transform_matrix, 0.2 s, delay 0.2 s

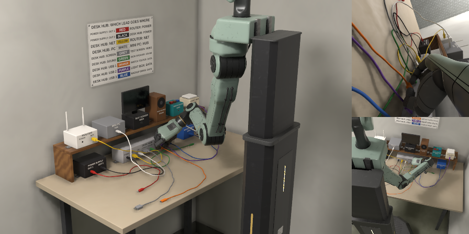R 607 -235 807, 55 -1 -84, 14 99 8, 3, tips 22 40 129, 25 70 131, 8 55 74, -14 53 67. Base. Camera -857 1599 1760, 57 -76 -32, -80 -60 0
matrix: -0.825 0.144 0.546 0.607 0.166 0.986 -0.010 -0.235 -0.540 0.083 -0.838 0.807; gripper: 0.003; thumb: 0.022 0.040 0.129; index: 0.025 0.070 0.131; middle: 0.008 0.055 0.074; ring: -0.014 0.053 0.067
base: 0.000 0.000 0.000

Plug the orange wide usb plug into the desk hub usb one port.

matrix: -0.824 0.134 0.550 0.616 0.154 0.988 -0.010 -0.236 -0.545 0.076 -0.835 0.806; gripper: 0.000; thumb: 0.024 0.050 0.123; index: 0.026 0.060 0.125; middle: 0.008 0.054 0.075; ring: -0.014 0.052 0.066
